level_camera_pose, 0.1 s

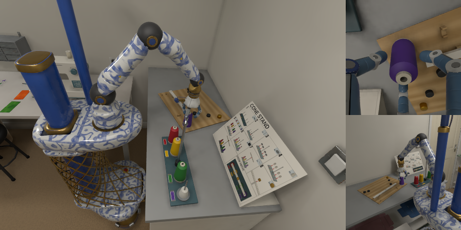R 161 666 766, 0 100 1, 43 0 90, 60, tips 0 -38 147, 33 19 147, -33 19 147. Base. Camera 1603, 6 66 75, 100 -9 0
R540667442500600501543500590060t500500500i500500500m500500500 B500500500

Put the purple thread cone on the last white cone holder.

R540666442500600501543500590059t500502500i499499500m501499500
